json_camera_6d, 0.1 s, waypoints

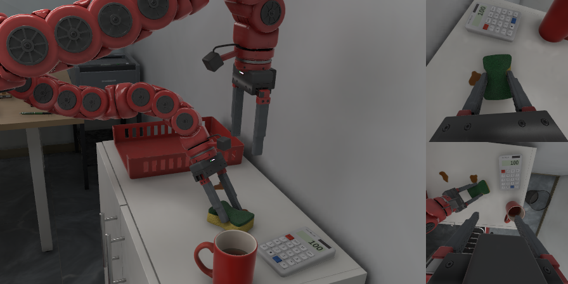R 62 -6 797, -5 92 40, 38 39 -84, 80. L 41 163 980, 43 90 0, -61 29 -74, 43. Camera 565, 5 -92 -40
{"right": {"position": [0.062, -0.006, 0.797], "rotation": [0.925, -0.106, 0.365, 0.376, 0.387, -0.842], "gripper": 0.080}, "left": {"position": [0.041, 0.163, 0.980], "rotation": [0.666, -0.320, -0.674, -0.609, 0.288, -0.739], "gripper": 0.043}}

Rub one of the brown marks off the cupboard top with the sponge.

{"right": {"position": [0.063, -0.006, 0.798], "rotation": [0.925, -0.105, 0.366, 0.377, 0.387, -0.842], "gripper": 0.080}, "left": {"position": [0.058, 0.131, 1.066], "rotation": [0.672, -0.319, -0.669, -0.605, 0.285, -0.743], "gripper": 0.042}}
